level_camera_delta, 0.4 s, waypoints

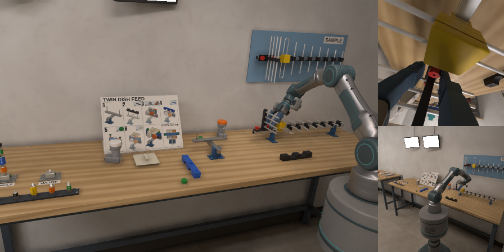R 520 530 1600, -52 82 -24, 43 1 -90, 36. Base. Camera 631, 2 33 94, 100 -5 0

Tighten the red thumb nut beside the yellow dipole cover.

R503501507500445499500 B500500500
